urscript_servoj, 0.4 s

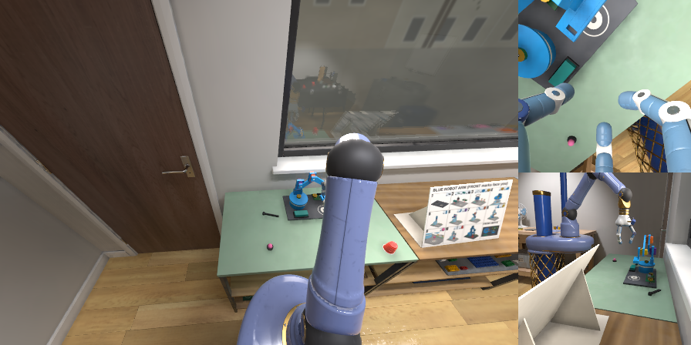R joints 11 32 -20 95 13 55 131, 497 -211 1007, 0 0 -100, -98 -22 0, 47, tips 0 -44 147, 22 13 146, -22 12 146. Torso joints 591. Base. Camera 23 144 1623, 75 -6 -66, -8 -100 0
servoj([0.1876, 0.5655, -0.3566, 1.6657, 0.2345, 0.9559, 2.2903])
rq_move(171)
set_thumb([0.000, -0.044, 0.147])
set_index([0.022, 0.013, 0.146])
set_middle([-0.022, 0.012, 0.146])
set_torso([0.591])
set_base([0.000, 0.000, 0.0000])

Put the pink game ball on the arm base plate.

servoj([0.0645, 0.4512, -0.2308, 1.9963, 0.1565, 0.7139, 2.1801])
rq_move(191)
set_thumb([0.000, -0.029, 0.146])
set_index([0.021, 0.012, 0.146])
set_middle([-0.021, 0.011, 0.146])
set_base([0.000, 0.000, -0.0001])
